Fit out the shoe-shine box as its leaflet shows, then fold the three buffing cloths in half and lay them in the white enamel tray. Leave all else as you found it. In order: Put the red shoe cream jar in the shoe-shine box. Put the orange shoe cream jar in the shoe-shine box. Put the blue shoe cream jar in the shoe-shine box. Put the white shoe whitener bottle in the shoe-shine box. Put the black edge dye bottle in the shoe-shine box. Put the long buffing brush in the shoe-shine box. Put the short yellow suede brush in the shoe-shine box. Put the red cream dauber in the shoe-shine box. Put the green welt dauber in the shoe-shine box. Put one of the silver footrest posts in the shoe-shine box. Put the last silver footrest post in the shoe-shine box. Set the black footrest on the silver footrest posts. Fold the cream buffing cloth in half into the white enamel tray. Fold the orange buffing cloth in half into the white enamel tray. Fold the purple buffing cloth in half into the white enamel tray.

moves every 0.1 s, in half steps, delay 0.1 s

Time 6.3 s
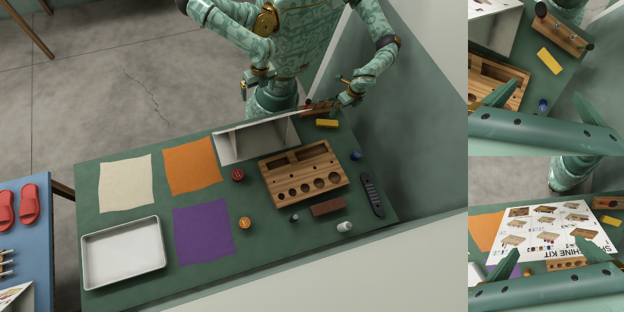C567 R520718406503600494591500542110e460648450 L616751410501600500587500550110e661712465

B494467520
B495474516
B497483510
hold
hold
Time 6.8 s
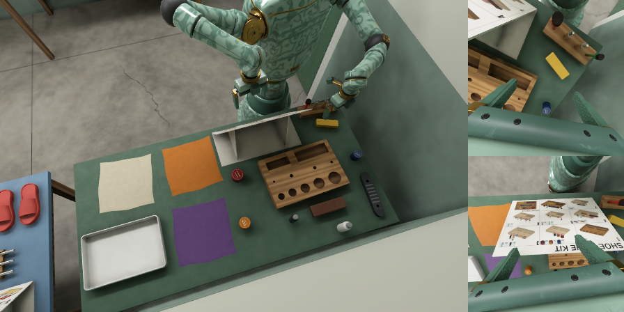C567 R513718399503600494589500547110e450648438 L609751408501600500584499554110e650712466

hold
hold
hold
hold
hold
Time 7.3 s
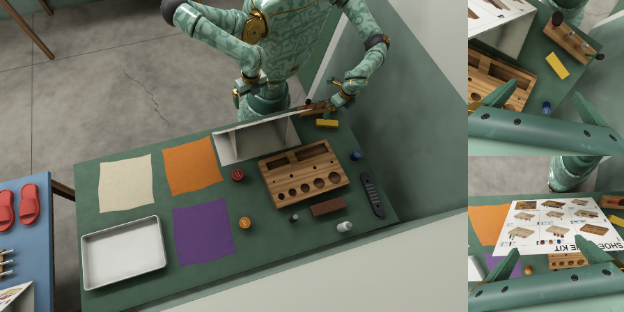C567 R513718399503600494589500547110e450648438 L609751408501600500584499554110e650712466

hold
hold
hold
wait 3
B499499504
B498496514
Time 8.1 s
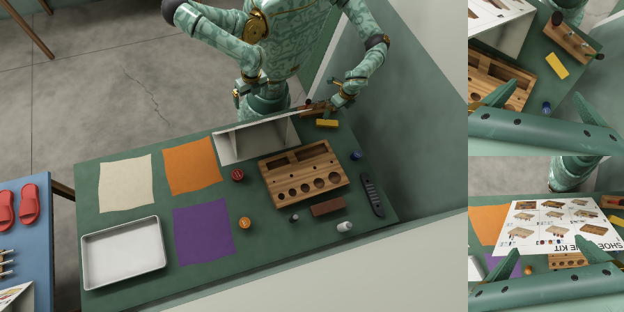C567 R513718399503600494589500547110e450648438 L609751408501600500584500554110e650712466

B496493526
B494491539
B492488550
B491486560
B490484569
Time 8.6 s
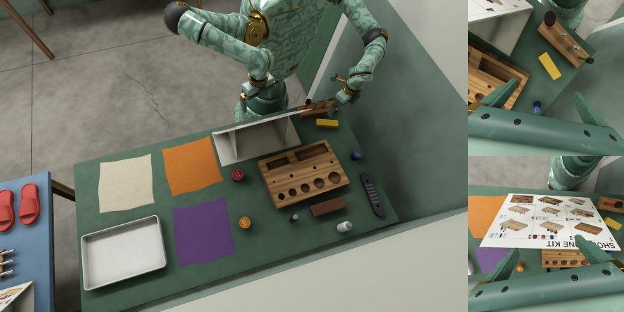C567 R521718395504600494583500556110e454648427 L615751415500600500578499563110e649712476

B489482575
B488481578
B488480580
B489480580
B489481577
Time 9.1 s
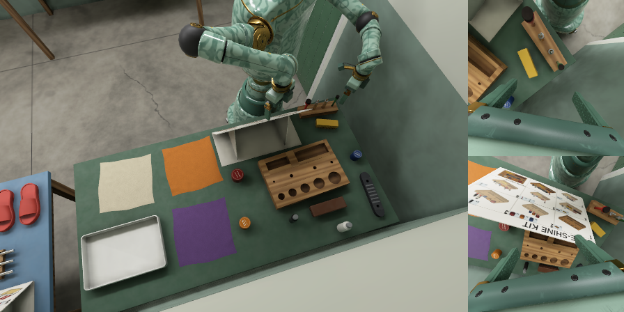C567 R542718390505600496565500576110e469648403 L628751434500600500558500581110e644712502

B489483571
B490485563
B492487554
B494490544
B495493532
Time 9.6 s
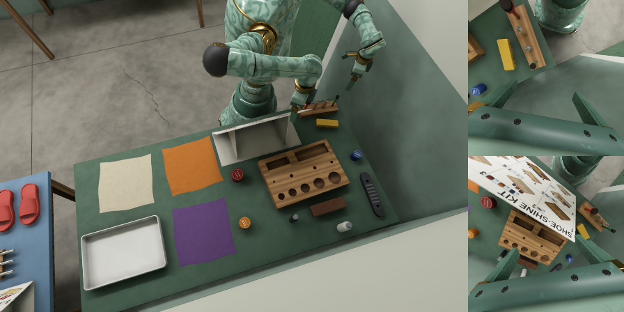C567 R561718390506600497545500589110e487648385 L634751453500600500537500593110e633712524

B497495519
hold
hold
hold
hold
